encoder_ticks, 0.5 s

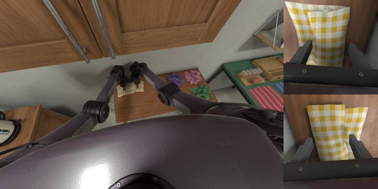R joints 43 -7 -18 30 -23 -71 -50, 602 -64 796, 0 0 -100, -100 0 0, 74. L joints 40 -12 -14 33 1 -74 -72, 601 51 796, 0 0 -100, 100 0 0, 74. Torso joints 838. Base. Head -12 63. Camera 120 -13 1528, 44 -9 -89, -20 -98 0
2536,1965,1838,2389,1791,1235,1478,74,2499,1912,1892,2424,2056,1211,1224,74,838,0,0,2048,1917,2765

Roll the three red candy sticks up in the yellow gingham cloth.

2508,1966,1859,2458,1799,1187,1461,74,2476,1916,1887,2484,2057,1172,1224,74,837,0,0,2048,1916,2764
